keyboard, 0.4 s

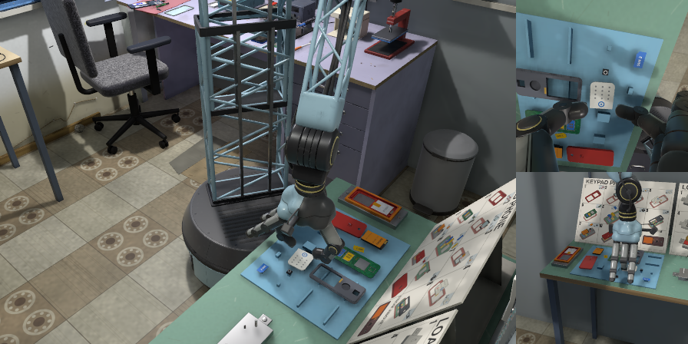R 102 762 706, 0 100 -1, -83 1 56, 42, tips 0 -34 158, 30 123 159, 0 32 161, -30 122 159. Camera 798, 0 61 79, 100 0 0

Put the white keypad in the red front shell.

> f6
